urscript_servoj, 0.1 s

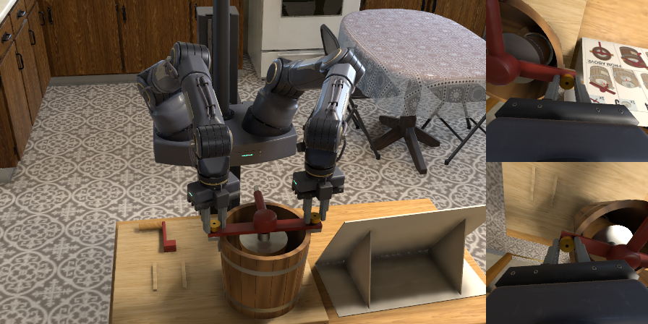R joints -26 66 -37 43 14 80 164, 646 -88 236, 0 0 -100, -38 93 0, 28. L joints 4 61 33 47 -48 85 -148, 644 152 239, 0 0 -100, -14 99 0, 28. Torso joints 591. Base. Camera 1669 -175 1045, -84 12 -53, 14 99 2
servoj([-0.4604, 1.1561, -0.6417, 0.7478, 0.2397, 1.3878, 2.8550]) # right
rq_move(189) # right
servoj([0.0644, 1.0670, 0.5799, 0.8263, -0.8436, 1.4921, -2.5905]) # left
rq_move(189) # left
set_torso([0.591])
set_base([0.000, 0.000, 0.0000])

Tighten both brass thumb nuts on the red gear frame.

servoj([-0.4612, 1.1534, -0.6407, 0.7519, 0.2380, 1.3874, 2.8461]) # right
rq_move(166) # right
servoj([0.0643, 1.0692, 0.5787, 0.8231, -0.8429, 1.4927, -2.5844]) # left
rq_move(155) # left
set_base([0.000, 0.000, 0.0004])
